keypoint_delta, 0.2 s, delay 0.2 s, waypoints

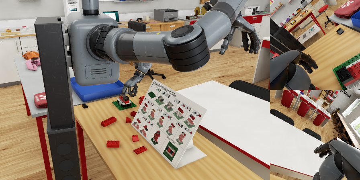R 382 226 888, 1 100 0, 95 -1 30, 96, tips 17 -13 122, 29 106 123, 6 107 125, -18 107 121. L -29 648 1382, 0 100 0, 82 0 57, 58, tips 17 -9 123, 27 -84 125, 6 -84 124, -13 -40 66. Base. Camera 760, 0 40 91, 100 0 0

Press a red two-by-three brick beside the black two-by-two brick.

R501500500498500501498502500 L525521458497501509502500488t500500500i500500500m500500500r500500500 B500500500
